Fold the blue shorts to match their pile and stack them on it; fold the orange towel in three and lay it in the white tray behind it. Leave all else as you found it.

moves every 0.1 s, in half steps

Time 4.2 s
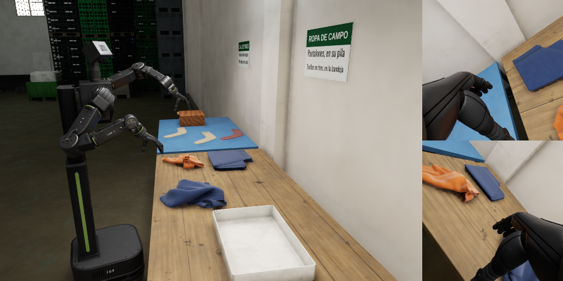C516 R421621621500600500591500541080t513490603i518589604m503590605r489590602l476588586e334600586 L452584734500600500409500459081t513510603i518411604m503410605r489410602l476412586e375523775

R498498501 L496498502
R504494495500504500500e506492490
R515484490499508498500e515478476
R526476481500514496500e524466464
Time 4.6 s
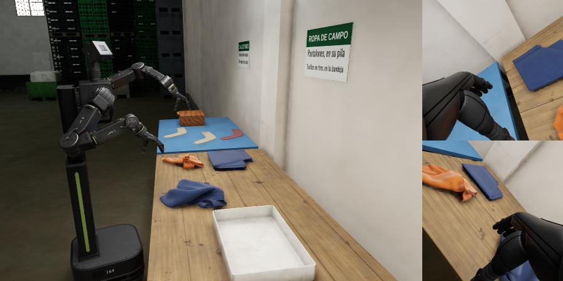C516 R423619620500600500592500538080t513490603i518589604m503590605r489590602l476588586e335598585 L452584734500600500409500459081t513510603i518411604m503410605r489410602l476412586e375523775

R535470477500516496500e533460460
R541464471500520496500e540466465
R547460468500522496500e545470469
R550458466499524494500e547464468
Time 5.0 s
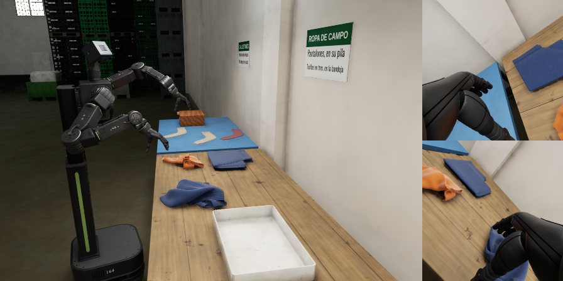C516 R431614615502600500596498527080t513490603i518589604m503590605r489590602l476588586e342592579 L452584734500600500409500459081t513510603i518411604m503410605r489410602l476412586e375523775

R554454465499526494500e549466469
R557452463499526494500e552472474
R560450459501528493500e555474480
R562448458501530493500e555460475
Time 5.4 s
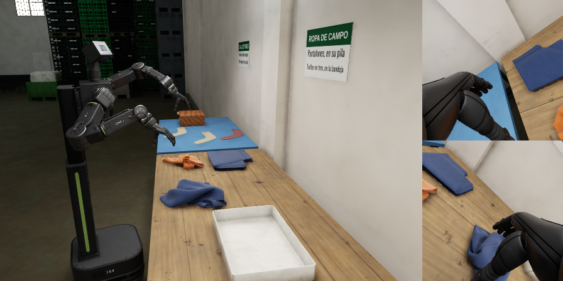C516 R441606608506600499599494512080t513490603i518589604m503590605r489590602l476588586e350587574 L452584734500600500409500459081t513510603i518411604m503410605r489410602l476412586e375523775

R563448457498530492500e556456477
R564446459498530492500e559460482
R564446459498530492500
R564446459499530494500
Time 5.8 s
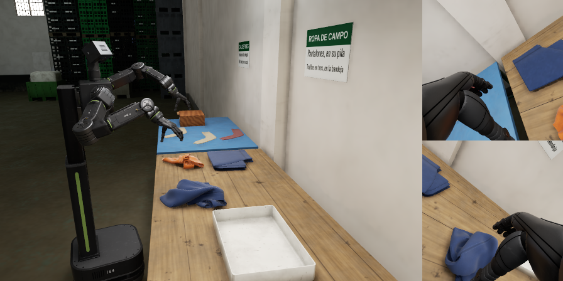C516 R453597601509600498599491494080t513490603i518589604m503590605r489590602l476588586e360580571 L452584734500600500409500459081t513510603i518411604m503410605r489410602l476412586e375523775

R562448458499530494500e557452488
R560448459498530492500e552446488
R558450460498528492500e550448492
R557452463498528492500
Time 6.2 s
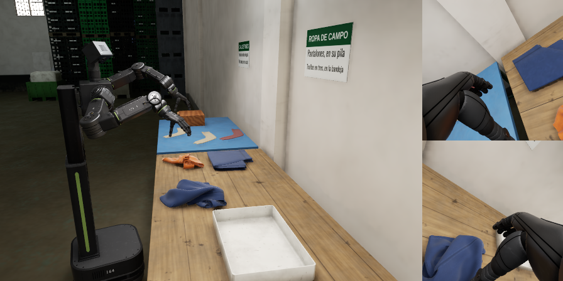C516 R464589593512599496596487477080t513490603i518589604m503590605r489590602l476588586e370572569 L452584734500600500409500459081t513510603i518411604m503410605r489410602l476412586e375523775

R554454465499526494500
R550458466499524494500
R545460469499522494500
R540464472499520494500
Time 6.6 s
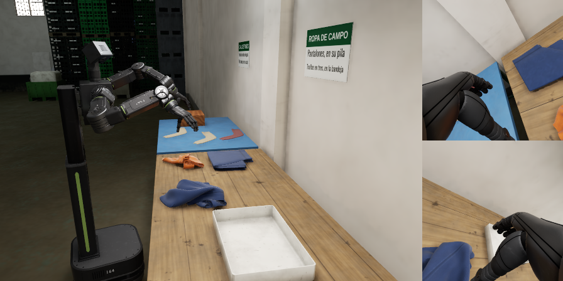C516 R473582588514599494592485463080t513490603i518589604m503590605r489590602l476588586e378566570 L452584734500600500409500459081t513510603i518411604m503410605r489410602l476412586e375523775

R534468475500518496500
R525476482498514496500
R513486491
hold
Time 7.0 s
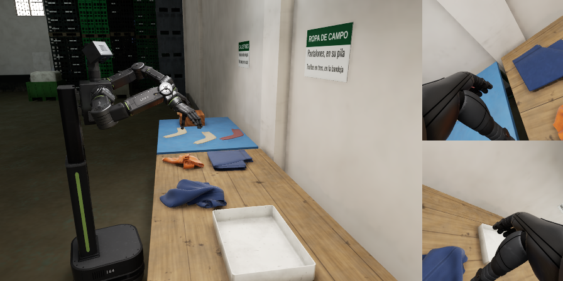C516 R478578585515599492589483457080t513490603i518589604m503590605r489590602l476588586e383562571 L452584734500600500409500459081t513510603i518411604m503410605r489410602l476412586e374523775

hold
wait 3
R495498503
hold
R494496501
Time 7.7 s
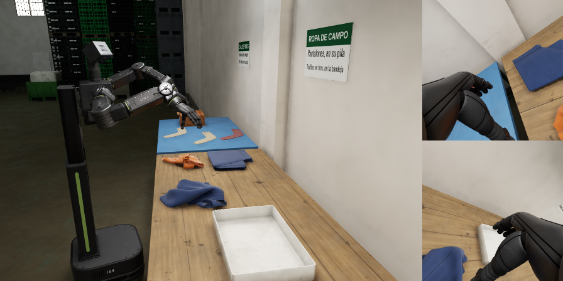C516 R478578585515598492589483457080t513490603i518589604m503590605r489590602l476588586e383562571 L452584734500600500409500459081t513510603i518411604m503410605r489410602l476412586e374523775

R494496501
hold
hold
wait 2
B500496499
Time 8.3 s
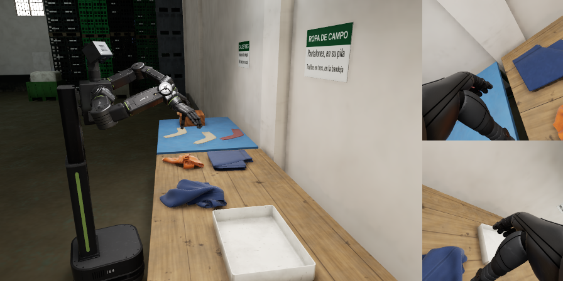C516 R477578585515598492589483457080t513490603i518589604m503590605r489590602l476588586e382562570 L452584734500600500409500459081t513510603i518411604m503410605r489410602l476412586e374523775

B501490497
B501483495
B502477493
B502471491
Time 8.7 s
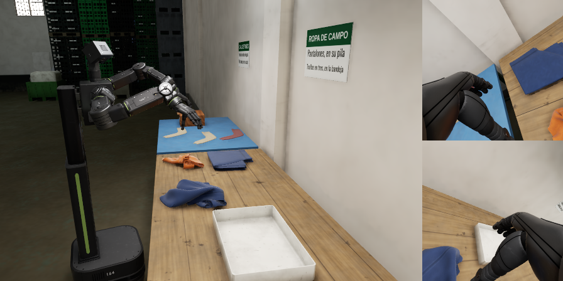C516 R479578577515598492588482456080t513490603i518589604m503590605r489590602l476588586e384562564 L455584727500600500408500460081t513510603i518411604m503410605r489410602l476412586e379523768

B503465489
B503460487
B503455486
B503451484
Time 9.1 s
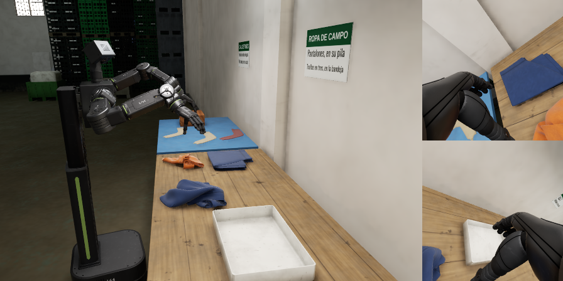C516 R483578556515598491586483452080t513490603i518589604m503590605r489590602l476588586e387562547 L465584707500600500407500464081t513510603i518411604m503410605r489410602l476412586e390523751

B503447483
B503443482
B504441482
B504440481
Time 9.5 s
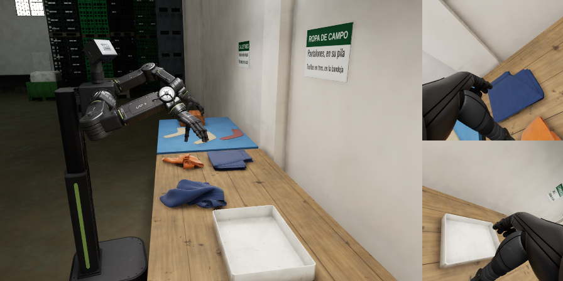C516 R487578526515598491584483448080t513490603i518589604m503590605r489590602l476588586e391562522 L477584678500600500405500469081t513510603i518411604m503410605r489410602l476412586e404523726

B504439481
B504438481
B504439481
B504440481
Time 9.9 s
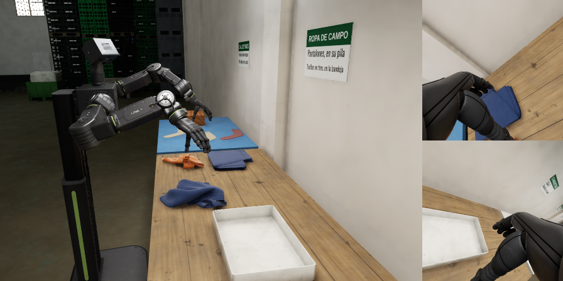C516 R490578493514598490581483443080t513490603i518589604m503590605r489590602l476588586e394562495 L488584645500600500403500474081t513510603i518411604m503410605r489410602l476412586e419523698

B503442482
B503445483
B503449484
B504452485
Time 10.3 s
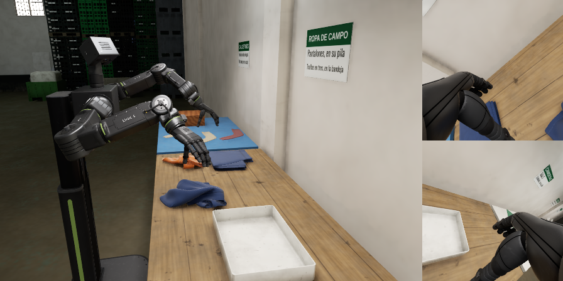C516 R490578463513599489577483439080t513490603i518589604m503590605r489590602l476588586e395562470 L497584615500600500402500479081t513510603i518411604m503410605r489410602l476412586e430523672

B503457486
B503462488
B502468490
B502474492
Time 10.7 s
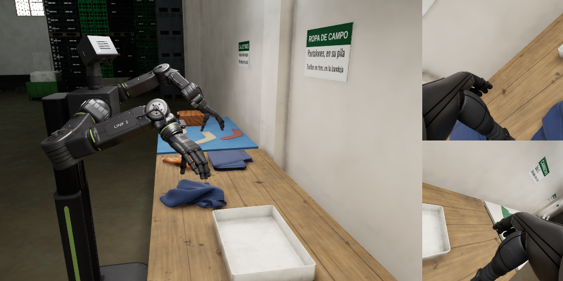C516 R490578442513599489575483436080t513490603i518589604m503590605r489590602l476588586e395562452 L502584593500600500401500483081t513510603i518411604m503410605r489410602l476412586e437523653

B501480493
B501486495
B501493498
hold
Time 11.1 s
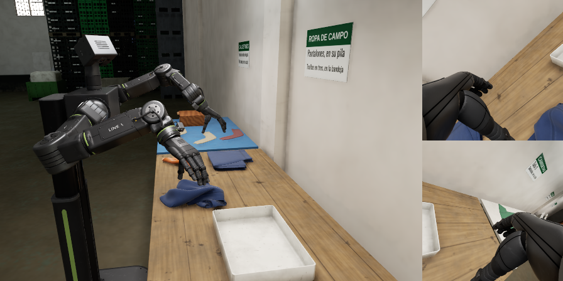C516 R490578434513598489574483435080t513490603i518589604m503590605r489590602l476588586e394562446 L504584585500600500401500484081t513510603i518411604m503410605r489410602l476412586e440523646

hold
hold
hold
hold
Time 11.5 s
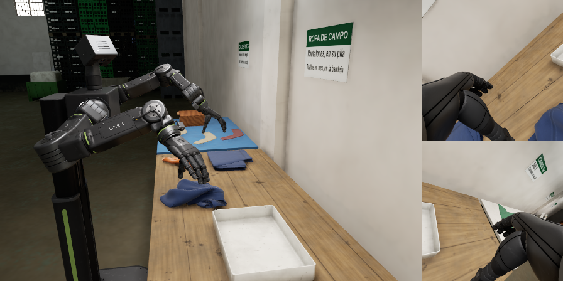C516 R490578435513598488574483435080t513490603i518589604m503590605r489590602l476588586e395562446 L504584586500600500401500484081t513510603i518411604m503410605r489410602l476412586e440523645

hold
hold
hold
L483498516499504498500
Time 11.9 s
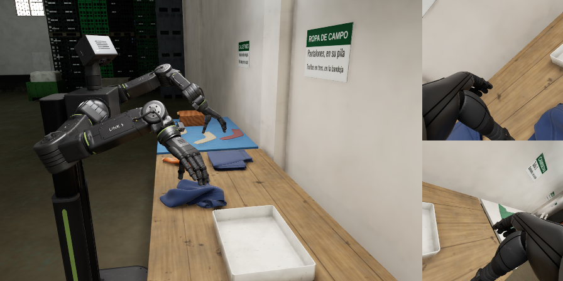C516 R490578435513598488574483435080t513490603i518589604m503590605r489590602l476588586e395562446 L504584586500600500401500484081t513510603i518411604m503410605r489410602l476412586e440523645

L472498528498508496500
L463500540499512494500
L456500546499514494500
L452500550498516492500
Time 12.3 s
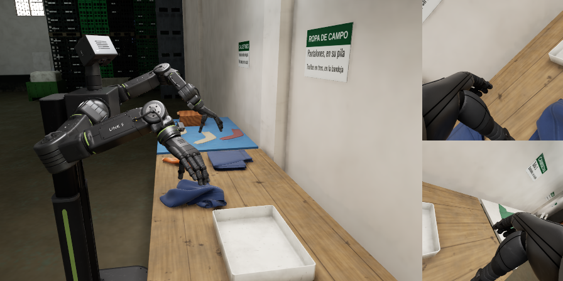C516 R490578435513598488574483435080t513490603i518589604m503590605r489590602l476588586e395562446 L499584591503600500401503490081t513510603i518411604m503410605r489410602l476412586e437522654

L449500552498518492500
L444502557498518492500e455498574
L442500558499518494500
L440500562499520494500
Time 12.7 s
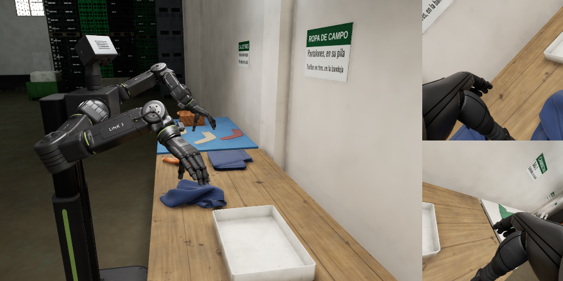C516 R490578435513598488574483435080t513490603i518589604m503590605r489590602l476588586e395562446 L490584600508600498400508501081t513510603i518411604m503410605r489410602l476412586e429522667

L438502562498520492500
L437502565496520493500
L436502568496520493500
L435502569498522492500e410526582
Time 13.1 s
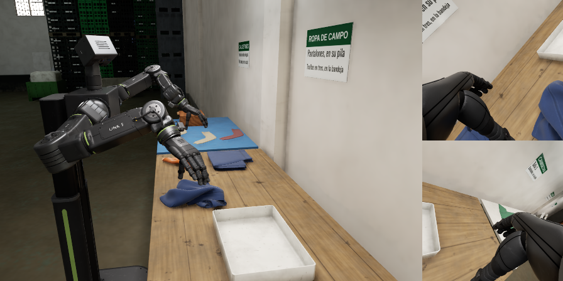C516 R490578435513598488574483435080t513490603i518589604m503590605r489590602l476588586e395562446 L480585611513599495402513512081t513510603i518411604m503410605r489410602l476412586e417525682

L433502570497522490500e399530579
L433502570497522490500
L433502570498522492500
L435502569498522492500
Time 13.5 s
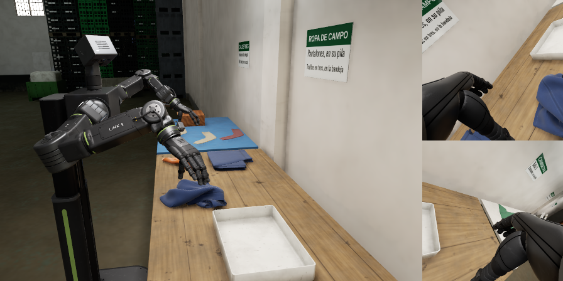C516 R490578435513598488574483435080t513490603i518589604m503590605r489590602l476588586e395562446 L469585622518598492405519525081t513510603i518411604m503410605r489410602l476412586e399532695

L436502568498522492500e373576552
L438502567498522492500
L438502567498522492500
L440502566497520490500
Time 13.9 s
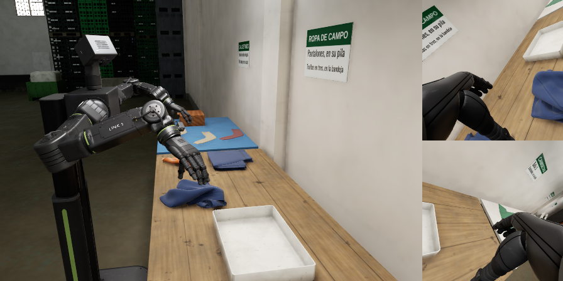C516 R490578435513598488574483435080t513490603i518589604m503590605r489590602l476588586e395562446 L459585633522597488410525537081t513510603i518411604m503410605r489410602l476412586e376545702

L443502562497520490500
L443502560498518492500
L447502558499518494500
L450502556499518494500
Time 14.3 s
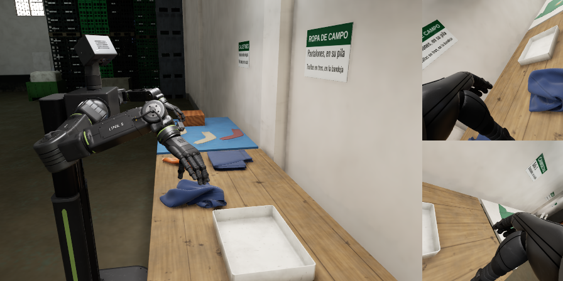C516 R490578435513598488574483435080t513490603i518589604m503590605r489590602l476588586e395562446 L449585643526595484417530546081t513510603i518411604m503410605r489410602l476412586e356559701

L453502552499516494500e423560471
L456500546499516494500
L461500541497514495500
L472500528
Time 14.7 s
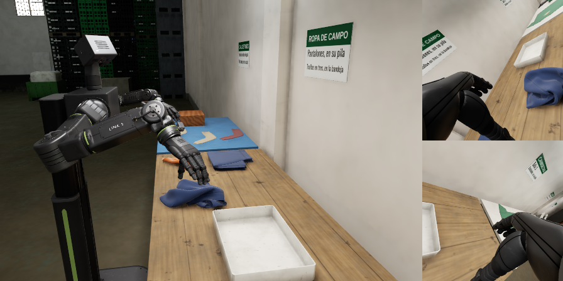C516 R490578435513598488574483435080t513490603i518589604m503590605r489590602l476588586e395562446 L442586651528594481423534553081t513510603i518411604m503410605r489410602l476412586e344568696

hold
hold
hold
hold
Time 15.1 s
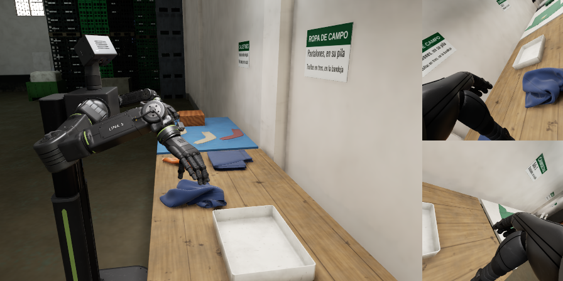C516 R490578435513598488574483435080t513490603i518589604m503590605r489590602l476588586e395562446 L440586653528594479424535555081t513510603i518411604m503410605r489410602l476412586e342570694

hold
hold
L497500504
hold
hold
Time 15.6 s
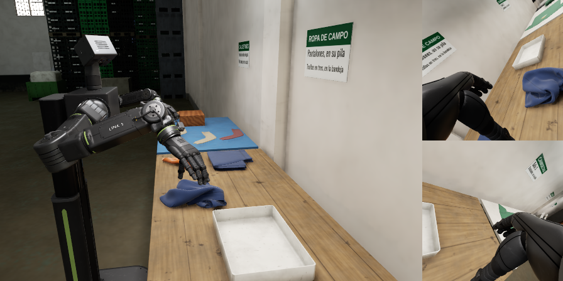C516 R490578435513598488574483435080t513490603i518589604m503590605r489590602l476588586e395562446 L440586653528594479424534554081t513510603i518411604m503410605r489410602l476412586e342570694

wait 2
R497502499
R496512500501498502500
R495530503505496504500e496516502
R494548506506494508500e497526504
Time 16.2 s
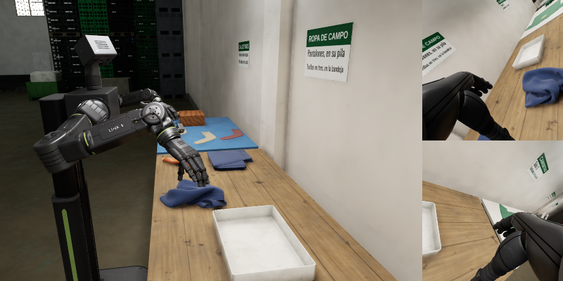C516 R489580435512599489575484436080t513490603i518589604m503590605r489590602l476588586e394563446 L440586653528594479424534554081t513510603i518411604m503410605r489410602l476412586e342570694

R495566512510490510500e497538506
R497584520513486511500e500544509
R503602535516480512500e502554512
R509616554518474513500e509564518
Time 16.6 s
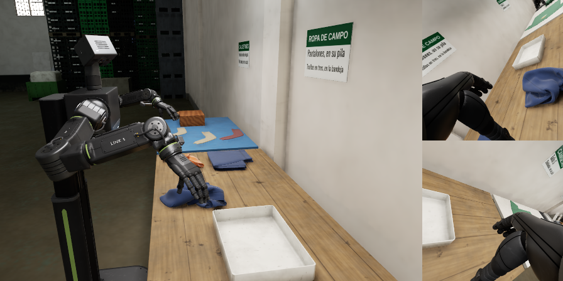C516 R489594438506600497580493441080t513490603i518589604m503590605r489590602l476588586e394570447 L440586653528594480424534555081t513510603i518411604m503410605r489410602l476412586e342570694

R517626579523468513500e517570523
R526630608524460512500e530578531
R537630641526452511500e543580538
R547620672524446507500e557580547
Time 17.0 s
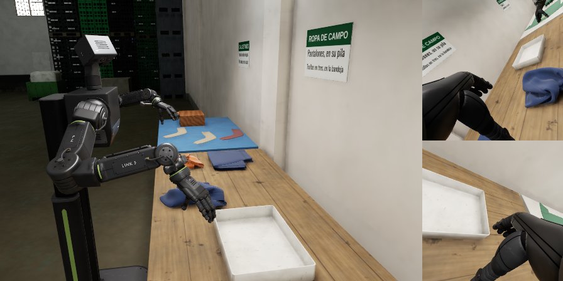C516 R493616455496599510591507460080t513490603i518589604m503590605r489590602l476588586e399582452 L440586653528594480424534555081t513510603i518411604m503410605r489410602l476412586e342569694

R554606703524438503500
R557584726522432499500e583566562
R554562746519426497500e592552566
R547538754514424492500e600536569
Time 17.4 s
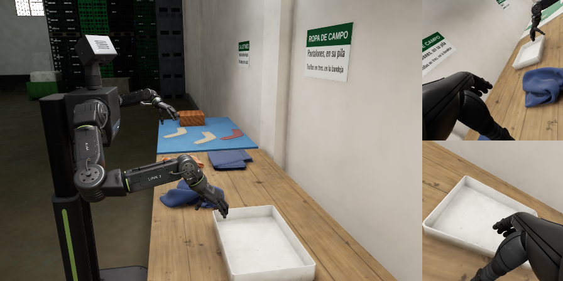C516 R502632491488597519599513498080t513490603i518589604m503590605r489590602l476588586e412594462 L440586653528594480423534555081t513510603i518411604m503410605r489410602l476412586e342569694

R536518750509422486500e602522572
R524502741505424484500e601506571
R512490722500426482500e598490570
R503484700494430480500e592478566
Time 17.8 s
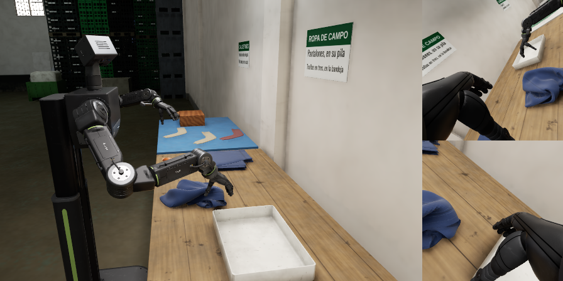C516 R507635533487598516591506542080t513490603i518589604m503590605r489590602l476588586e430596474 L440586653528594480424534554081t513510603i518411604m503410605r489410602l476412586e342570694

R495480673491436480500e583470562 L497498499
R489482644490442481500e573466556
R487482616491450482500e561464547
R486486589490458485500e550466539
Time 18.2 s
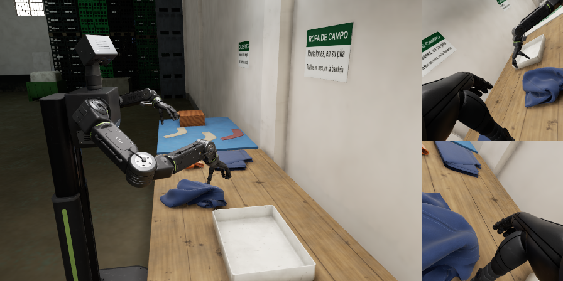C516 R506632559494600506571500571080t513490603i518589604m503590605r489590602l476588586e443590484 L440586653528594479424534554081t513510603i518411604m503410605r489410602l476412586e341570694

R488488563491468487500e539472531
R492492540493478490500e526480523
R494494523e514488513
hold
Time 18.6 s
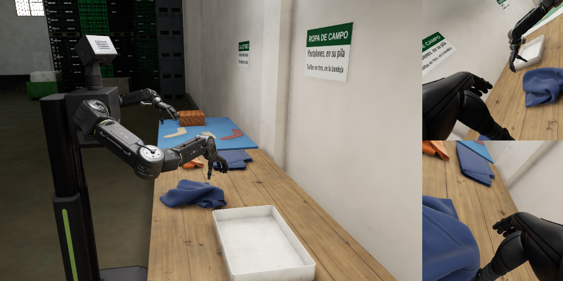C516 R505631568500600500559500581080t513490603i518589604m503590605r489590602l476588586e448586489 L440586653528594479424534554081t513510603i518411604m503410605r489410602l476412586e342570694

hold
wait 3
R498498496
R499498494
hold
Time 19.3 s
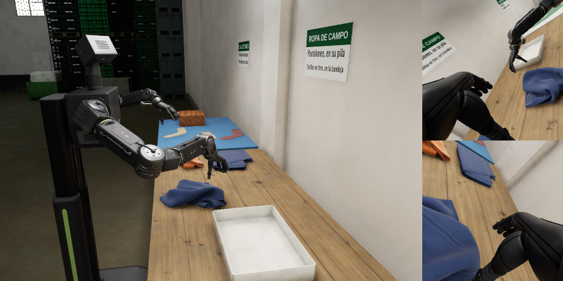C516 R505631568500600500559500581080t513490603i518589604m503590605r489590602l476588586e448586489 L440586653528594479424534554081t513510603i518411604m503410605r489410602l476412586e341570694

R500500496
hold
hold
hold
R497510499
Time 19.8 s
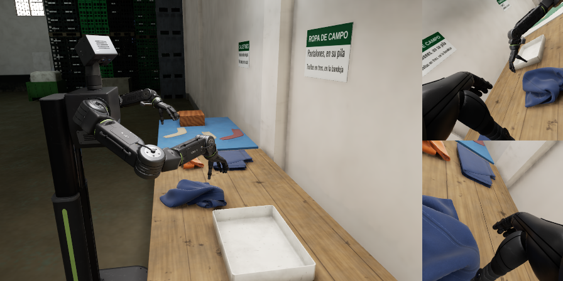C516 R505631568500600500559500581080t513490603i518589604m503590605r489590602l476588586e448586488 L440586653528594479424534554081t513510603i518411604m503410605r489410602l476412586e341570694

R497522499
R498534501
R498540501
R498546501
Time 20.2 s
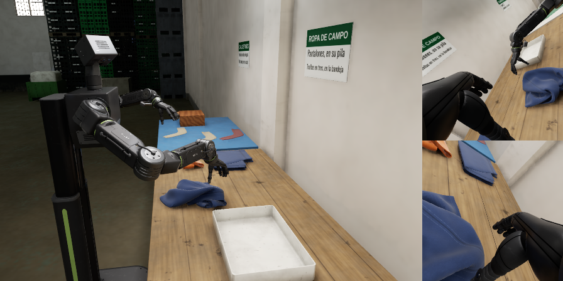C516 R505637568499600500559500581080t513490603i518589604m503590605r489590602l476588586e448588490 L440586653528594479424534554081t513510603i518411604m503410605r489410602l476412586e341570694

R500548500
R500550500
R498552501
R498552501
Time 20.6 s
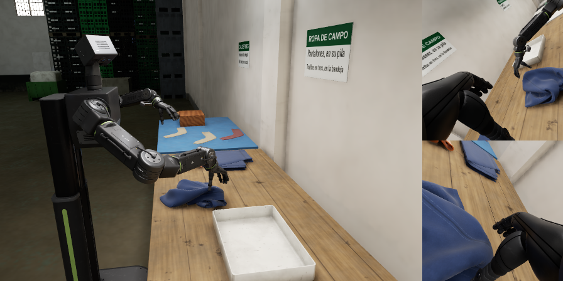C516 R505645569499600500559500581080t513490603i518589604m503590605r489590602l476588586e447592492 L440586653528594479424534554081t513510603i518411604m503410605r489410602l476412586e341570694

R498552501
R498550501
R498546501
R498542501
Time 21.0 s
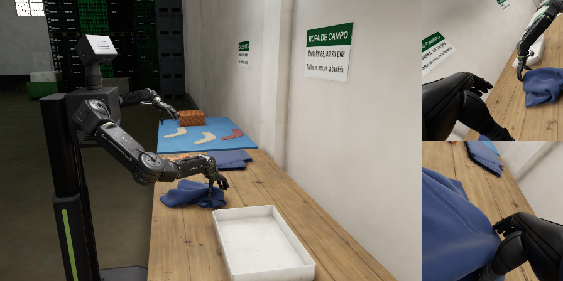C516 R505654569499600500558500581080t513490603i518589604m503590605r489590602l476588586e445595494 L440586653528594479424534554081t513510603i518411604m503410605r489410602l476412586e341570694

R499536498
R499522498
R497510499
hold
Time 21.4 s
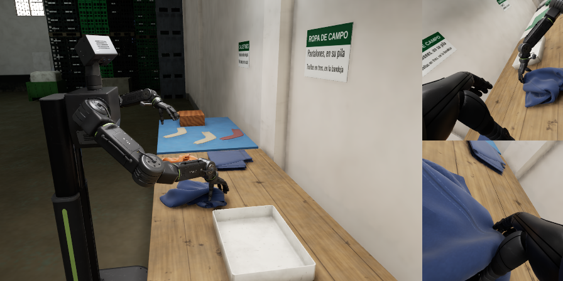C516 R506658569500600500558500581080t513490603i518589604m503590605r489590602l476588586e445597496 L440586653528594479424534554081t513510603i518411604m503410605r489410602l476412586e341570694

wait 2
Rt500502501i500498501m500497500r500497500l500498501
Rt500505501i500495501m500495500r500495500l500497502
Rt500504501m500495500
Rt500505501i500495500m500495500r500495500
Rt500507500i500495500m500495500r500495500l500497502
Ri500495500m500495500r500495500l500496502
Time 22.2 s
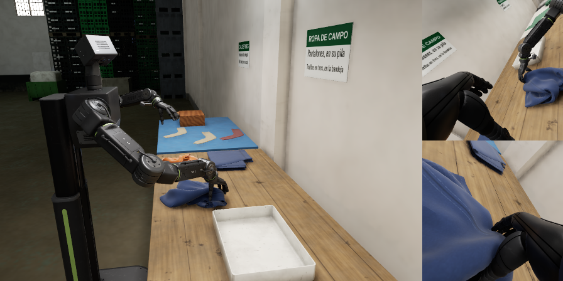C516 R505658569500600500559500581074t513495604i518582605m503583605r490583602l476584588e445597496 L440586653528594479424534554081t513510603i518411604m503410605r489410602l476412586e342570694

Rt500505500i500494500m500495500r500495500
Rt500506500i500494500m500495500r500495500l500497501
Rt500507500i500494500m500495500r500495500l501497501
Ri500494500m500495500r500495500
Rt500506500i500494500m500495500r500495500l500495502
Rt500506500i500494500m500495500r500495500l500490502
